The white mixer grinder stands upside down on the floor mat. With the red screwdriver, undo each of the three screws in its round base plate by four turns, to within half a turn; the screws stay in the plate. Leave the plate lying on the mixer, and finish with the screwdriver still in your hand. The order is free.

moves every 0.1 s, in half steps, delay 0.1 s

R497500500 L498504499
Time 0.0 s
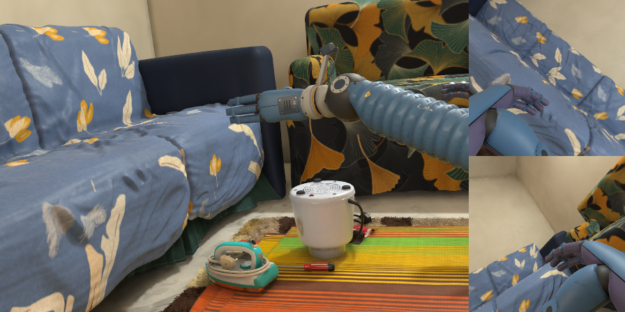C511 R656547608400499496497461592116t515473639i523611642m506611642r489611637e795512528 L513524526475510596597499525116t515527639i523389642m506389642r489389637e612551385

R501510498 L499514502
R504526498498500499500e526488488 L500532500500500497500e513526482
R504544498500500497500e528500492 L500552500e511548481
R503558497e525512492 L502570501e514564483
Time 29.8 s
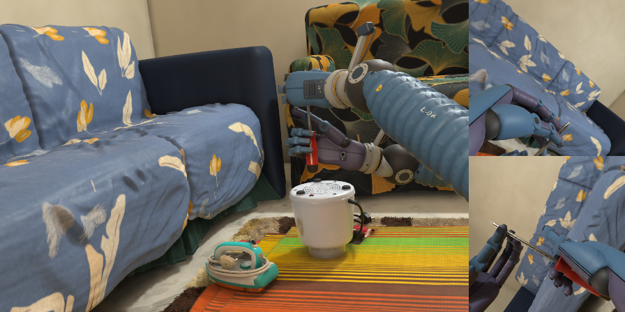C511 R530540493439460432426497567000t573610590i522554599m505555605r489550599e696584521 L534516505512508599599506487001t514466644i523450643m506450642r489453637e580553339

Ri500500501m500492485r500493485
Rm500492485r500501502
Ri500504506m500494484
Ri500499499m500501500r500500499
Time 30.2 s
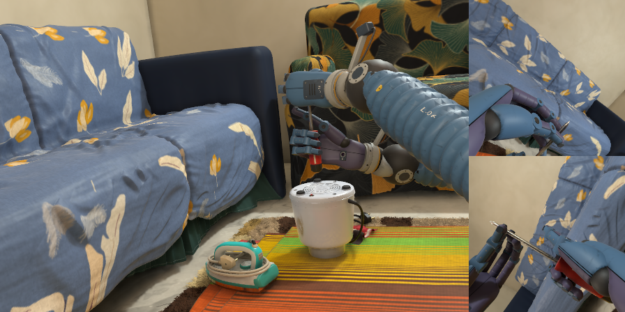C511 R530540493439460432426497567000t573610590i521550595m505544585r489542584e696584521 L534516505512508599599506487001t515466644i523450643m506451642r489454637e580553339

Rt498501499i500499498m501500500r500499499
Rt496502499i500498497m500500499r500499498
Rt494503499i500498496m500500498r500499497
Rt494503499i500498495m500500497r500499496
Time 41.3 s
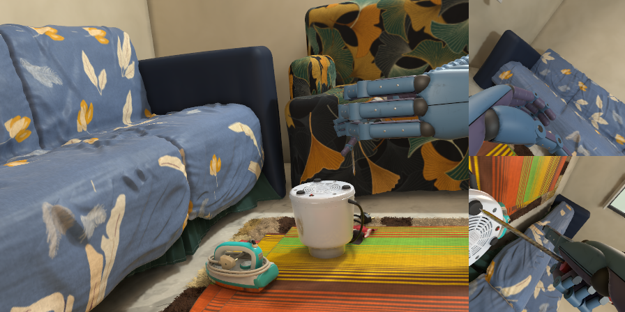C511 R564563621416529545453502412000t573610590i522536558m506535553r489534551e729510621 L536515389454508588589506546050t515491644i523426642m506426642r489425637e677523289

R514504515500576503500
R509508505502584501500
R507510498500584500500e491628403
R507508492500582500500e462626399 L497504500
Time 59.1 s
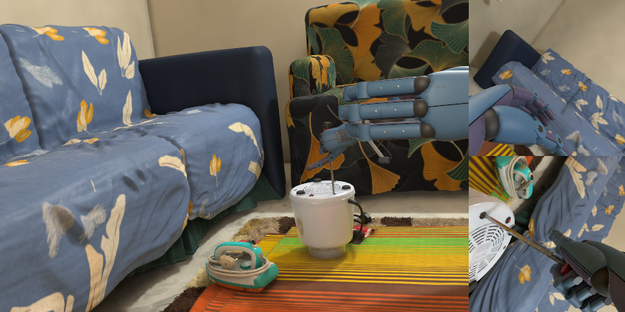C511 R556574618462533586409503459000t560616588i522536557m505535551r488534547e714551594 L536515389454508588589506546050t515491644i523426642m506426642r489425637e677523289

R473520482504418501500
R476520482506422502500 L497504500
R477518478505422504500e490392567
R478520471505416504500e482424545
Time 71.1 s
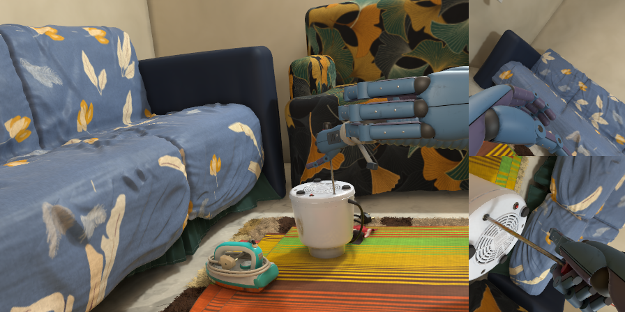C511 R565575618512534593401505511000t560616588i522536558m505535552r488533547e697571567 L536515389454508588589506546050t515491644i523426642m506426642r489425637e678523289

R466516500503412500500e608380648
R466516497503412500500e588362649
R467516490503412500500e564346644
R468516485502414501500e539342633 L497504500
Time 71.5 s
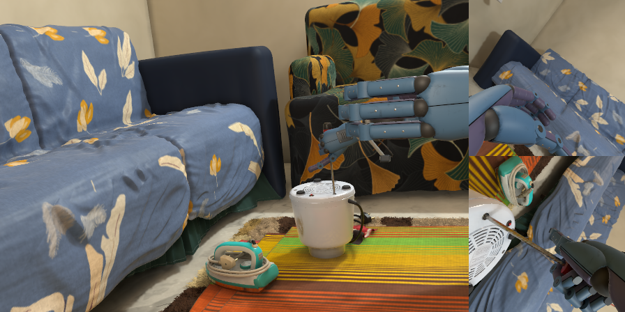C511 R554575617456534583413506452000t560616588i522536558m505535551r488534547e713550595 L536515389454508588589506546050t515491644i523426642m506426642r489425637e677523289

R475516486502426501500e521356608
R480516486502438501500
R482516484502442504500
R483516483502440504500e495406551
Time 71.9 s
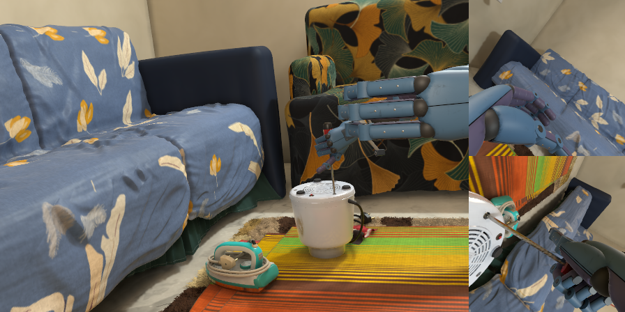C511 R548575613422534553446506416000t560616588i522536558m505535551r488533547e711521619 L536515389454508588589506546050t515491644i523426642m506426642r489425637e677523289

R486514480500438503500e494428537
R485516474500434503500e492456522
R489516470500424503500e483472514
R493516468500418503500
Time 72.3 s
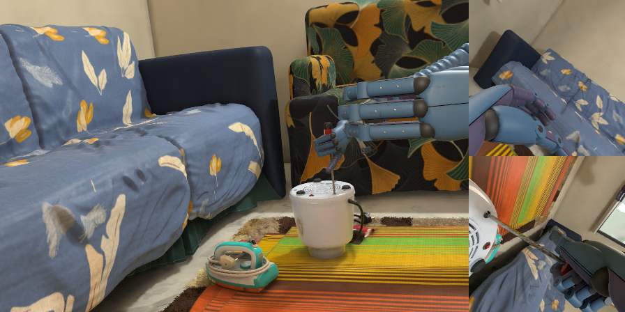C511 R544575606407534513488505401000t560616588i522536558m505535551r488533547e702509627 L536515389454508588589506546050t515491644i523426642m506426642r489425637e677523289

R499516467500414503500 L499504502
R503516469500418503500
R504516474499430502500
R504512483499448502500
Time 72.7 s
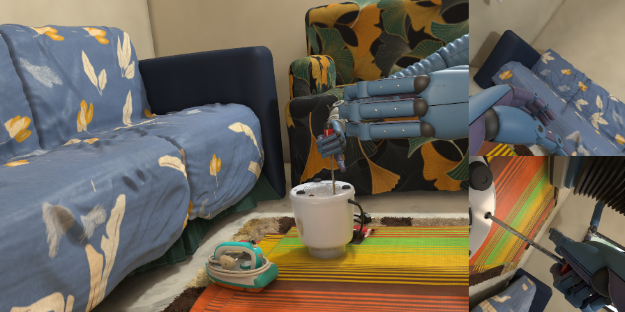C511 R545575596415534460544505411000t560616588i522536558m505535552r488533547e686511626 L536515389454508588589506546050t515491644i523426642m506426642r489425637e678523289

R502498491499470504500
R498484499499494504500
R494484510500524503500
R492494522499548502500
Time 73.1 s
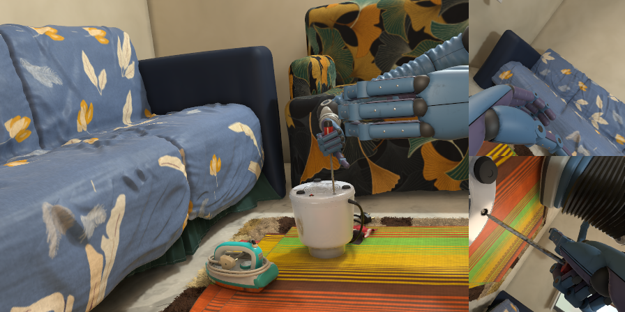C511 R546572594421533448557505418000t560616588i522536558m506535552r488533547e677512625 L536515389454508588589506546050t515491644i523426642m506426642r489425637e678523289

R495506530499568502500e627444530
R496506536499582502500
R502504538500590500500
R508506536500592500500
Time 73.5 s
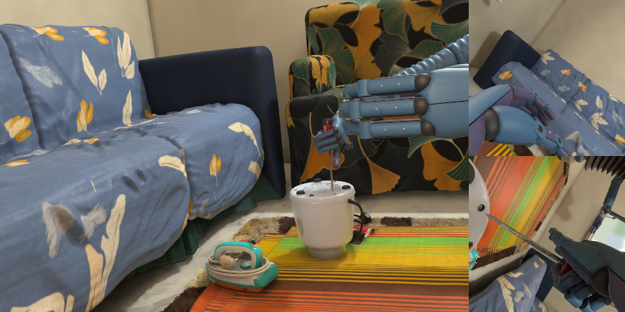C511 R543571602406533492510505401000t560616588i522536558m506535552r488533547e693509627 L536515389454508588589506546050t515491644i523426642m506426642r489425637e678523289

R513504534502584501500
R515504529500572500500 L497506500
R516506524500564500500e584546467
R517506520500564500500e580574447
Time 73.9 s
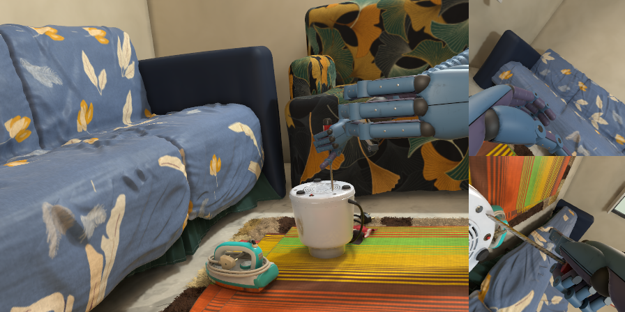C511 R546571611416533544455505411000t560616588i522537558m506535552r488533547e707511625 L536515389454508588589506546050t515491644i523426642m506426642r489425637e678523289

R523508520500574500500e568608421
R529502522502588501500e547630398
R538508517501596498500e519642382
R541506511500598500500e487636373
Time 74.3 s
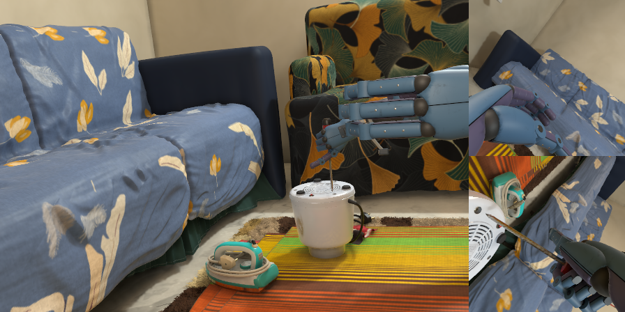C511 R553571617451533581416505447000t560616588i522537558m506535552r488533547e713534610 L536515389454508588589506546050t515491644i523426642m506426642r489425637e678523289

R541506504502598501500e457624369
R539506497503596500500
R538506490501596498500
R534504482501600498500e387574382 L499504502
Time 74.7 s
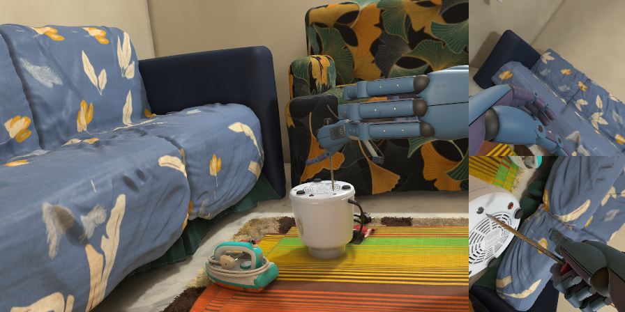C511 R565572619512533594401505511000t560616588i522537558m506535552r488533547e702561583 L536515389454508588589506546050t515491644i523426642m506426642r489425637e678523289

R531506474501604498500e371552392
R526506467501606498500e362530406
R520504464501600498500e368514414
R512504468501582498500e391510412
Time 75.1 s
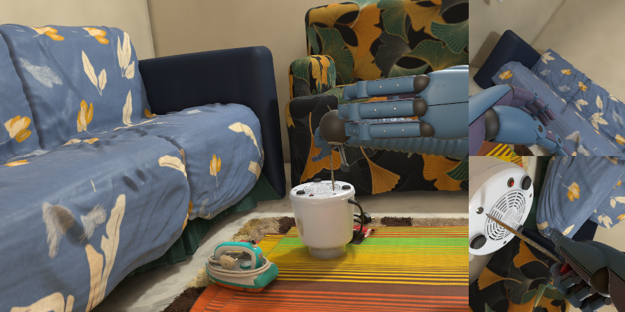C511 R576571612571533562433505574000t560616588i522537558m506535552r488533547e674573559 L536515389454508588589506546050t515491644i523426642m506426642r489425637e678523289

R502506476501558498500e422508422
R498506487500530500500e464504459
R497504497e499502492
hold
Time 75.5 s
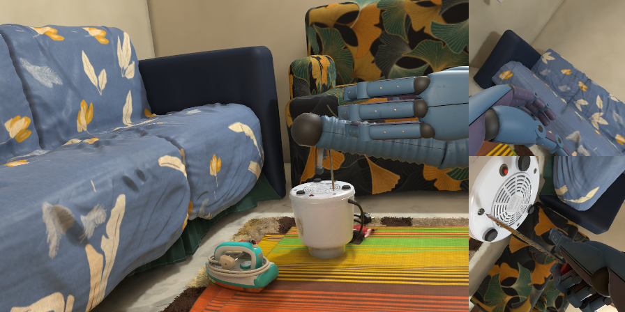C511 R578571606588533534463505593000t560616588i522537558m506535552r488533547e655574544 L536515389454508588589506546050t515491644i523426642m506426642r489425637e678523289

hold
hold
R497514500500500497500
R497520500 L499504502
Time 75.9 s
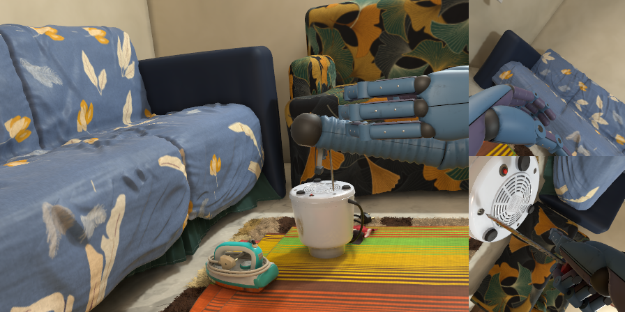C511 R578571606588533534463505593000t560616588i522537558m506535552r488533547e655574543 L536515389454508588589506546050t515491644i523426642m506426642r489425637e678523289

R499520502
R497516503
R497516503
R497516503499498502500
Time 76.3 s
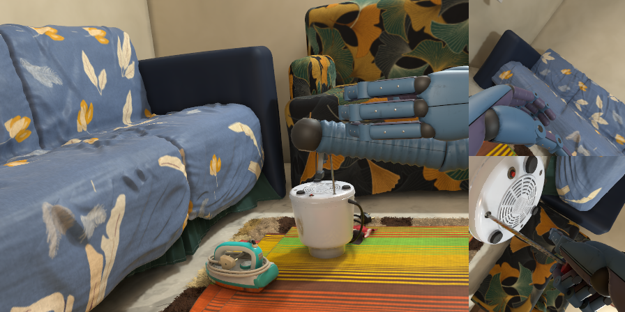C511 R578574606589532534463505593000t560616588i522536558m506535552r488533547e655575543 L536515389454508588589506546050t515491644i523426642m506426642r489425637e678523289

R496518507498482499500
R494516516500462497500
R492516525501440496500 L497502503
R485514530501424496500
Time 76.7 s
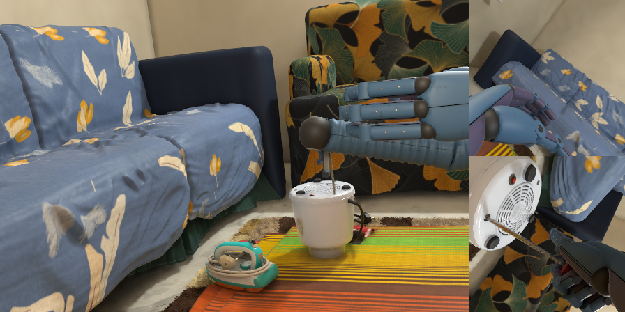C511 R576575609580534549447505584000t560616588i522536558m505535552r488533547e660576544 L536515389454508588589506546050t515491644i523426642m506426642r489425637e678523289

R481514528501418496500e644496578
R476514525504416495500e646480596
R472514521504416495500e645464608
R470514517504414495500e640446617
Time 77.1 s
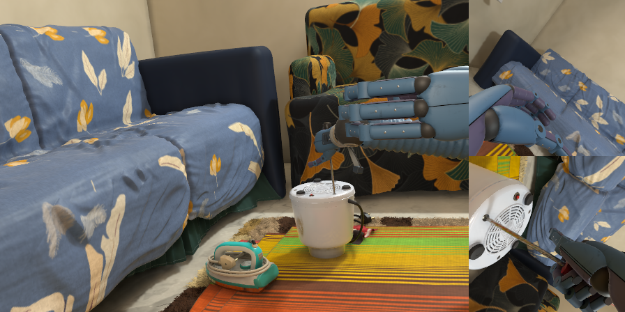C511 R570575616540534585409505541000t560616588i522536558m505535552r488534547e684575557 L536515389454508588589506546050t515491644i523426642m506426642r489425637e678523289

R467514511504414498500e633424627
R466516505504414498500e623402639
R466516500504414498500e608382645
R466516497503414500500e588366646
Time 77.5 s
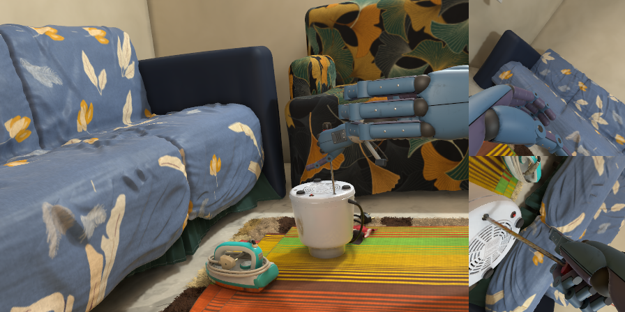C511 R560575618485534593402506482000t560616588i522536558m505535552r488534547e706562580 L536515389454508588589506546050t515491644i523426642m506426642r489425637e678523289

R467516493502414501500e568352642
R469516487502416501500
R475516486502426501500
R480516486502438501500 L497504500
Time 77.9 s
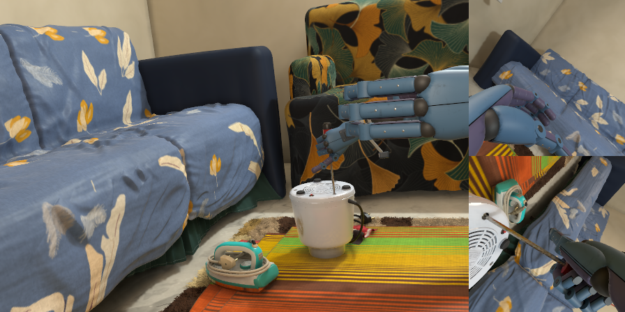C511 R551575615436534569428506431000t560616588i522536558m505535551r488534547e714535609 L536515389454508588589506546050t515491644i523426642m506426642r489425637e677523289

R483516486500446503500
R485516484502446504500
R484514481502446504500e495418543
R486514480500446503500e498442527
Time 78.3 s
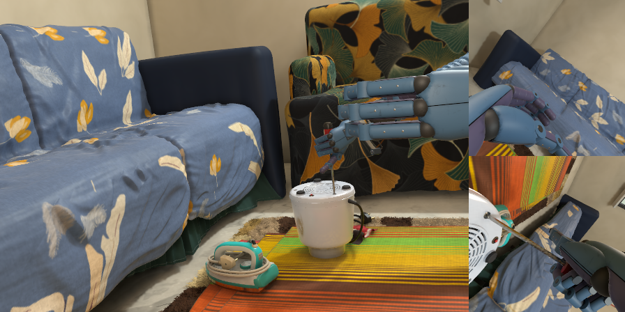C511 R547574611415534540459506409000t560616588i522536558m505535552r488533547e708513624 L536515389454508588589506546050t515491644i523426642m506426642r489425637e677523289

R488516477500438503500e496462517
R491516471500426503500e483472514
R496516468500418503500
R499516467500416503500 L499504502
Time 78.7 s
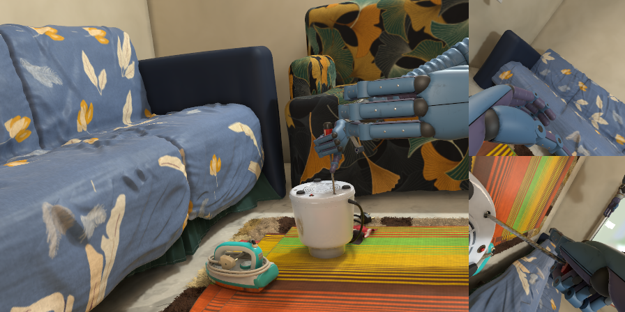C511 R544575603406534497505505400000t560616588i522536558m505535552r488534547e698507628 L536515389454508588589506546050t515491644i523426642m506426642r489425637e678523289

R503516471499422502500
R504516477499436502500
R503506484499458504500
R501490493499480504500
